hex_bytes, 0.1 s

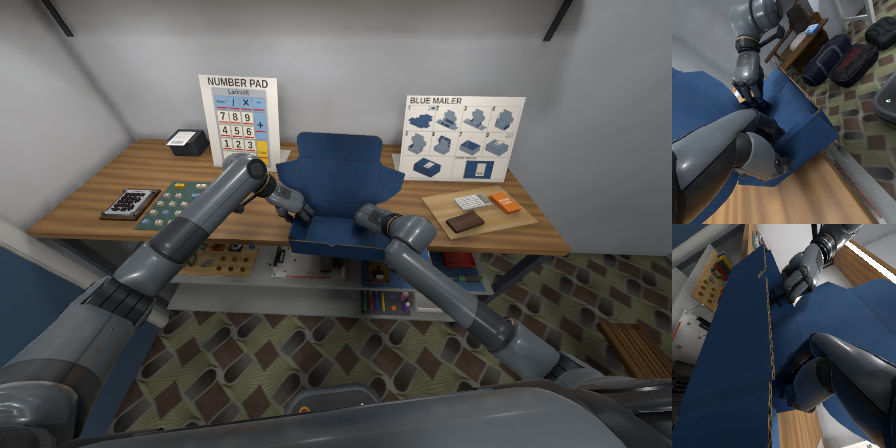R 92 531 456, 6 83 55, -82 -28 50, 0, tips 11 40 121, 24 51 125, 6 53 126, -14 43 56. L -127 517 457, -1 99 16, -100 -2 9, 20, tips 17 -43 123, 27 -80 125, 6 -80 125, -13 -41 57. Base. Head -6 49. Camera 1434, 0 76 65, 100 0 0

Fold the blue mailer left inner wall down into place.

800800800800800800FFF800800800800800800800800800800800800800800800800800800F3B800800800800800800800800800800800800800800800800800
